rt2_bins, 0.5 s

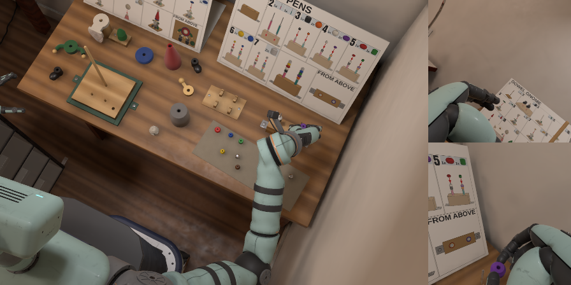R 618 -373 146, 51 25 -83, 44 -90 0, 7, tips 15 25 90, 15 51 92, 5 37 55. L 350 329 210, 72 -69 -1, -69 -72 -9, 81, tips 13 10 103, 18 -89 104, 3 -89 105. Base. Camera 141 -353 1368, 26 13 -96, 44 -90 -1

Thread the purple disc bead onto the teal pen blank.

0 137 133 127 128 128 128 246 128 128 128 128 128 128 128 128 129 128 128 128 128 128 128 0 128 128 128 128 128 128 128 128 128 128 128 128
